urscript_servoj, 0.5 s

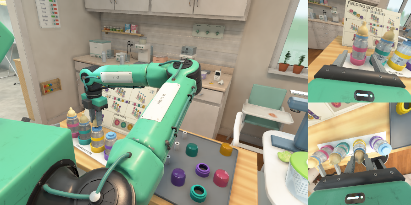R joints 110 18 -103 99 -72 80 -78, 535 -1 159, 0 0 -100, -41 -91 0, 29. L joints 38 63 -70 131 147 41 92, 556 188 72, 91 -41 -9, -41 -91 -1, 76. Torso joints 617. Base. Camera -109 -344 585, 90 13 -42, 17 -98 6
servoj([1.9282, 0.3161, -1.8043, 1.7365, -1.2535, 1.4047, -1.3663]) # right
rq_move(188) # right
servoj([0.6634, 1.1040, -1.2148, 2.2921, 2.5693, 0.7236, 1.6062]) # left
rq_move(79) # left
set_torso([0.617])
set_base([0.000, 0.000, 0.0000])

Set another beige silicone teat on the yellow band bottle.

servoj([1.9133, 0.3158, -1.8138, 1.7488, -1.2707, 1.3890, -1.3545]) # right
rq_move(192) # right
set_base([0.000, 0.000, 0.0001])
